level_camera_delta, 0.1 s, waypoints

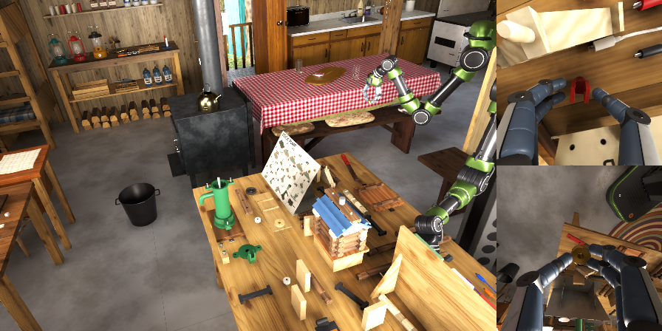R 669 818 1940, -11 99 -9, 65 0 -76, 21, tips 0 -18 145, 12 22 146, -12 17 146. L 612 1150 906, 0 100 0, -7 0 -100, 39, tips 0 28 145, 12 -28 147, -12 -28 146. Base. Camera 1190, -4 54 84, 100 7 0

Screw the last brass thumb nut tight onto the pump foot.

R500500500500499500486t500504499i500498499m500497499 L500499500500500500481t500489499i500510499m500510499 B500500500
